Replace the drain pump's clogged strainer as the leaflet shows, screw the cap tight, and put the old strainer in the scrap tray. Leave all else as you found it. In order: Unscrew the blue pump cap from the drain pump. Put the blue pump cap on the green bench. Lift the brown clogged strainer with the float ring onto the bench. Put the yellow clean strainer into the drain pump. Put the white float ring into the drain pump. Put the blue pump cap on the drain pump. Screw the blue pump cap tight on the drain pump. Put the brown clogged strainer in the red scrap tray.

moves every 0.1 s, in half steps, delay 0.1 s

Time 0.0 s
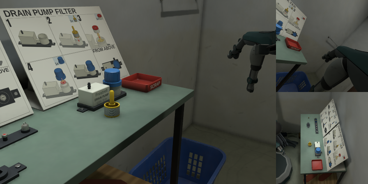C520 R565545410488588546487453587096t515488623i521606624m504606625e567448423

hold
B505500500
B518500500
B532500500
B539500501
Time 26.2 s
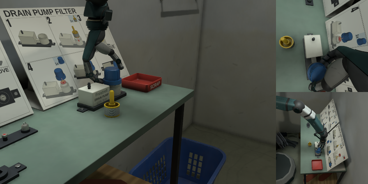C520 R479559449559580509421560488061t516509625i521585626m503584626e511432412

R501500501500502500500t498505500i500496500m501497500
R501500501500504500500t499502500i500499500m500499500
Rt500499500i500501500m500501500
R501500501500508500500t500497500i500503500m500503500
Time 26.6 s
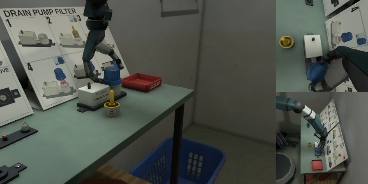C520 R479559449560580508421560489063t516508625i522586626m504585626e511432412

R501500504500524500500t500496500i500503500m500503500
R501500507500544500500t500497500
R501500510500572500500t500499500i500502500m500504500
R501500513500594500500m500503500
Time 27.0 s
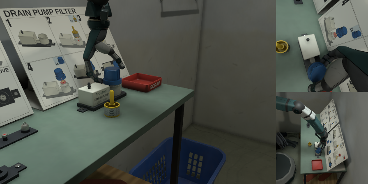C520 R479559450559580490421560514069t516504625i522589626m504589626e513433413

R504500516500606500500t499500500
R508500514500608500500t499499500i499501500
R510500510500608500500
R511500509500608500500
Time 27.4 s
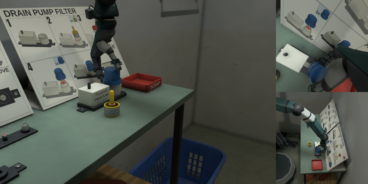C520 R480559451536580451453560564071t515504625i521590626m504590626e516433417

R512500508500606500500
R515502505500606500500
R514502503501604501500
R513500499500602500500
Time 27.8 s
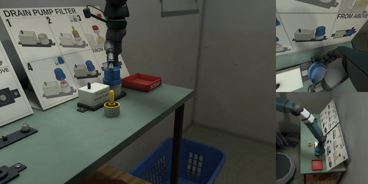C520 R481560452492580440510560579072t515504625i521590626m504590626e519429419

R513500496500602500500
R513500493500602500500
R512502492500600500500
R509500492500598500500
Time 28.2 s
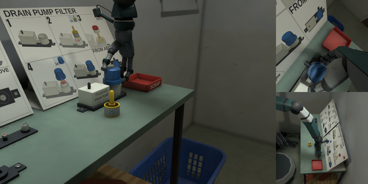C520 R482560451454580461560560552072t515504625i521590626m504590626e519424419

R506500489500596500500
R505500487500592500500
R503500489500576500500
R503500492500558500500
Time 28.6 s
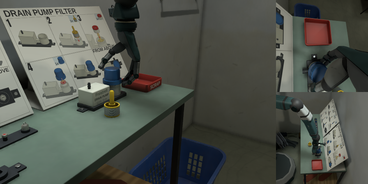C520 R482560451440580496579560506072t515504625i521590626m504590626e517422417

R502502496500532500500
hold
R500500500499502499500
hold
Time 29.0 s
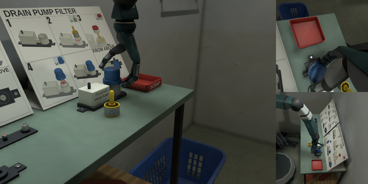C520 R483560450440580504580560495072t515504625i521590626m504590626e516421417

hold
Rt500502500i500496500m501495500
hold
Ri500496500m500495500
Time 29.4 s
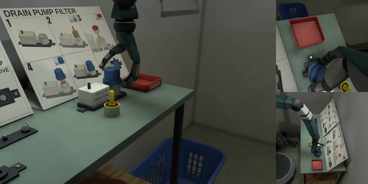C520 R483560450440580504580560494067t515505625i521587626m504587626e516421417

Ri500501500m500500499
Rt500502500
Rm500501500
Rt500502499
hold
Rt500503500
Rt500505500i500497500m500498500
Rt501517499i500489500m500493499
Rt501529496i500481499m500489499
R501500501500496500500t502531495i500480498m500489498
R500500503500480500500t502533494i499479497m500487498
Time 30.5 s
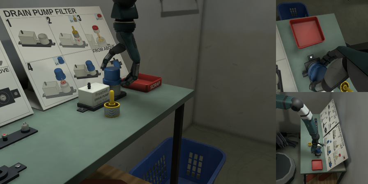C520 R483560450440580504580560495061t515510624i521586626m504586625e516421417

R500500506501460501500
R498500510501438501500
R497498511500422500500
R494498511500412500500
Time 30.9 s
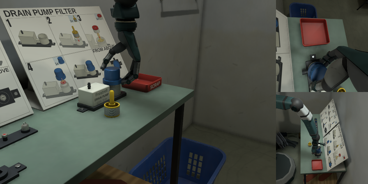C520 R483560451442580484577560521059t516510625i521584625m503584625e518422418

R493500510501412501500
R491498508501424501500
R494498505500442500500
R497498503500468500500
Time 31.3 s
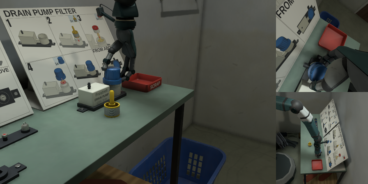C520 R482559452460580455553560560058t516511625i521584625m503584625e519425419

hold
hold
R500500500501500501500t500525496i500486499m501492499
R500500500501498501500t500508500i500495500m500497500
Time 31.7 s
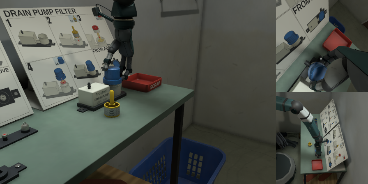C520 R482559452464580452547560564058t516511625i521584625m503584625e519425419

R500498500501496501500t500499500i500501500m500501500
Rt500497500i500503500m500503500
R500500500501496501500t500496500i500505500m500505500
R499500499501494501500t500490500i500510500m500509500
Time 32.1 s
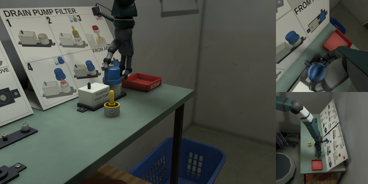C520 R482559452465580452545560566063t515508625i521586625m503587625e519425419

R497498500506486503500t500492500i500506500m501505500
R496496501511474506500t500496500i500502500
R494496500519456512500
R492494497528438512500t500501500
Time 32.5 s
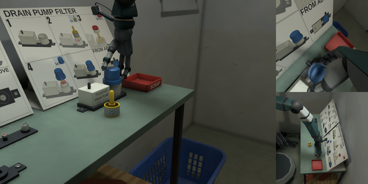C520 R481558452469582451533557575078t515500625i521593625m504593625e519423419

R490492495535430511500
R492492494538428508500
R493494493541428506500
R496496490544430503500
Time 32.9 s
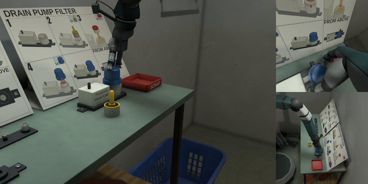C520 R480557451485591461486537592077t515501625i521593625m504593625e518419418

R498498489547432500500
R499498487547436497500
R499498490540448496500
R500500492531462495500
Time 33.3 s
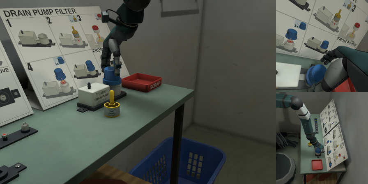C520 R480557450498599489444508582077t515501625i521593625m504593625e517418416

R500502494519478496500
R500502497507492499500
hold
hold
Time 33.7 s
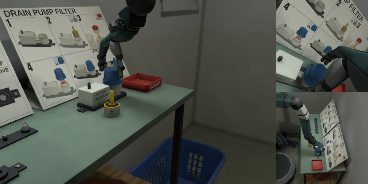C520 R481557450500600500433500574077t515501625i521593625m504593625e516419416

Rt500503500i500495500m500495500
hold
Rt500503500i500495500m500495500
Rt500503500i500495500m500495500
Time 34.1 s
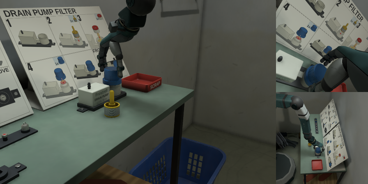C520 R480557450500600500433500575069t516504625i521588625m504588625e516419416

Rt500503500i500495500m500495500
Rt500503500i500495500m500495500
Rt500503500i500495500m500495500
Rt500503500i500495500m500495500
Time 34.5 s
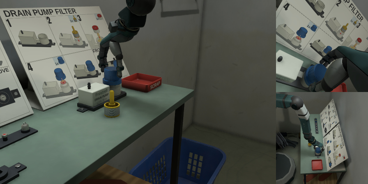C520 R480557450500600500433500575060t516507625i521581625m504581625e516419416

Rt500504500i500495500m500495500
Ri500495500m500495500
Rt500504500i500495500m500495500
Rt500504500i500495500m500495500
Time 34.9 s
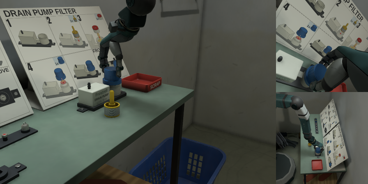C520 R480557450500600500433500575049t516511625i521575625m504575625e516419416

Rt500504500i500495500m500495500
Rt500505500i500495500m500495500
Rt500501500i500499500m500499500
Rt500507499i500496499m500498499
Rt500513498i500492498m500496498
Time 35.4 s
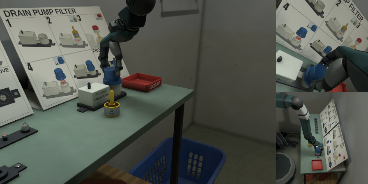C520 R480557450500600500433500575043t516514625i521572626m504572626e516419416

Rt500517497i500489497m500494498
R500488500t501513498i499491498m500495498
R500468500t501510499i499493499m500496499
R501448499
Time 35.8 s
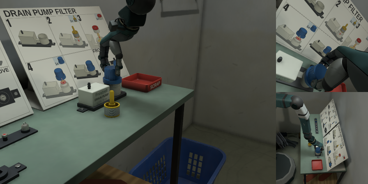C520 R480555450500600500433500575041t515515624i521571625m504571625e516416416

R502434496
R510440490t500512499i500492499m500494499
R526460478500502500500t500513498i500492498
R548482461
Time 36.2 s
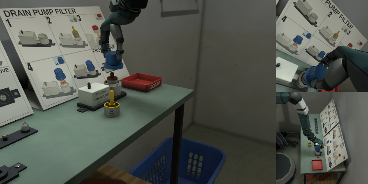C520 R483543448500600500434500575040t515515625i521570626m504571626e518405414

R564496446500504500500t501515498i499492498m500494498
R570512440t501517497i499491498
R567532446499504499500t501518497i499490498m500493498
R551556458t501515498i500492498m501494498
